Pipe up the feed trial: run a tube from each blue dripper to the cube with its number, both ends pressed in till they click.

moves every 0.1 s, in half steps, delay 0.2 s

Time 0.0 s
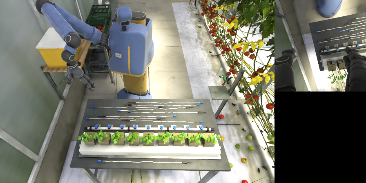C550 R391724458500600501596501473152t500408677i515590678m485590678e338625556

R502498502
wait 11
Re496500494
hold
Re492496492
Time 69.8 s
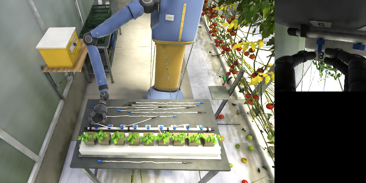C550 R409799421483516403598505483023t500477659i515522660m485522660e395700570

R536476540506500494500
R552474541511502485500t500505497i500496498m500496498e481466525
R564474537517504479500t500500499i500499500m500499500
R571478532521504475500t500506497i500495498m500495498
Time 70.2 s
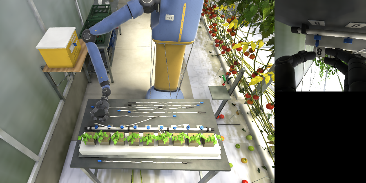C550 R414795429483519403599503483022t500477659i515522660m485522660e391696576

R571480524523506473500t500499501i500500501m500500501
R571484518523508473500t500505498i500496498m500496498
R571486514525508475500t500498501i500501501m500501501e492470496
R576486512525510475500t500499501e495472488
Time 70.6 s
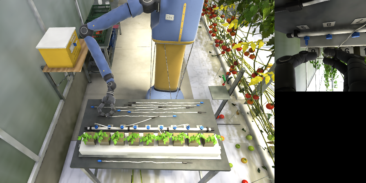C550 R429791436484536408597488478015t500481657i515518659m485518659e387688581

R576486510525512475500t500498502e499480482
R574490508525512475500e503486474
R574490504525514475500e508490462
R576492504527514477500
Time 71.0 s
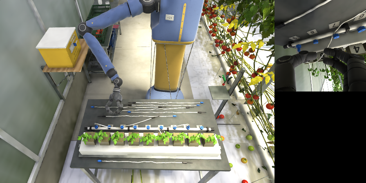C550 R445790439485555418591475467017t500480658i515519659m485519659e386683579

R576490502527514479500
R574492502527516479500
R574494502527518479500e534506418
R574494502529520481500e541508408
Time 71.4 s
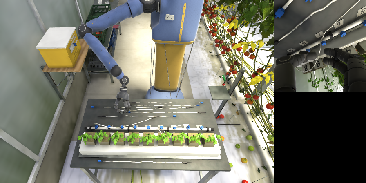C550 R461788440488571431582468453017t500480658i515519660m485519660e389683569

R574494502529520481500e547510408
R576494502529522483500e553510404
R576496504529522485500e557508405
R576498502529522485500e561506409
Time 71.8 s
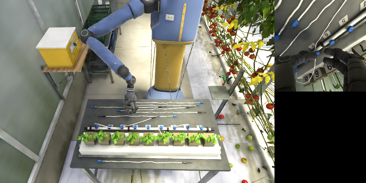C550 R477788441492584447569467436017t500480658i515519660m485519660e397685552

R576500502529524487500e562508413
R576500502529524489500e564494411
R578502504529522489500e567470407
R578504502529524489500e569454407
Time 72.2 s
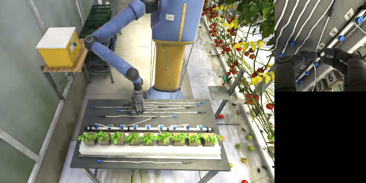C550 R493788442494594466554474420017t500480658i515519660m485519660e410686532

R578510502528524491500e572452411
R576518502528522493500e574458420
R568530501524518493500e571468431
R550542502516512497500e559478449
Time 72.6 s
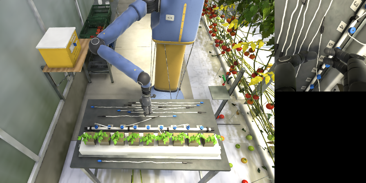C550 R509791443497599487537489408017t500480658i515519660m485519660e425678512

R530546501508508498500e540498470
R512544503e518518491
R504534502e506520500
R502516502
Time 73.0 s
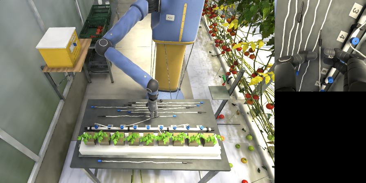C550 R520800444499600500527500404017t500480658i515519660m485519660e438673500

hold
hold
hold
hold
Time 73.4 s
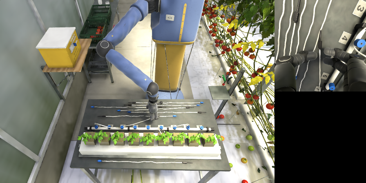C550 R521805444500600500527500404017t500480658i515519660m485519660e439675500

hold
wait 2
R500516502500498500500
R498534502500496500500
R498538502500496500500
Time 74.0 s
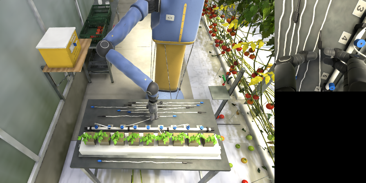C550 R521805444500600500527500404017t500480658i515519660m485519660e439675500

R500530502
R502524502498498500500
R502518502
R502516502
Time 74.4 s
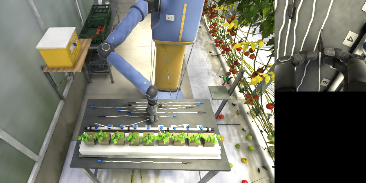C550 R520813444500600501529501404017t500480658i515519660m485519660e440680501

R502512500
R506506492
R509502482
R509500482
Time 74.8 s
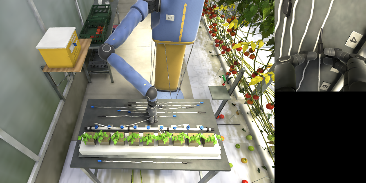C550 R520817443500600500530500405017t500480658i515519660m485519660e441683501

R505502488
hold
R502498500
hold
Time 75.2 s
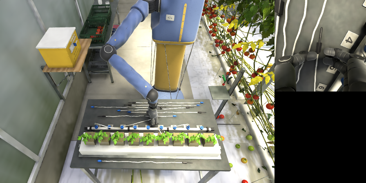C550 R521818440500600500530500405017t500480658i515519660m485519660e444684499

hold
hold
hold
hold
